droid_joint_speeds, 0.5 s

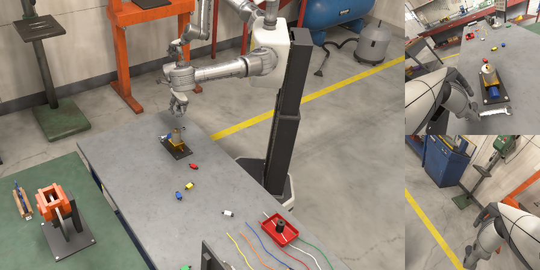R joints 102 61 -117 137 52 -79 137, 561 -208 219, 0 0 -100, 85 -53 0, 32, tips 14 18 123, 17 84 124, 7 47 80, -10 43 71. L joints 80 49 -92 120 97 -99 -122, 502 225 124, 22 15 -96, 82 -56 10, 6, tips 17 -35 122, 18 -67 124, 7 -47 80, -11 -43 72. Torso joints 782. Base. Camera 240 1811 1299, 5 -77 -63, -100 -9 3

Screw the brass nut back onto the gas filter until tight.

[-0.01, 0.00, 0.00, 0.00, -0.01, 0.00, 0.01, 0.69, 0.000, 0.000, 0.000, 0.000, 0.000, 0.000, 0.000, 0.000, 0.000, 0.000, 0.000, 0.000, -0.20, -0.18, -0.18, -0.09, -0.40, 0.08, -0.16, 0.88, -0.001, 0.004, 0.000, -0.001, -0.004, 0.000, 0.000, 0.000, 0.000, 0.000, 0.000, 0.000, 0.004, 0.000, 0.000, 0.000]
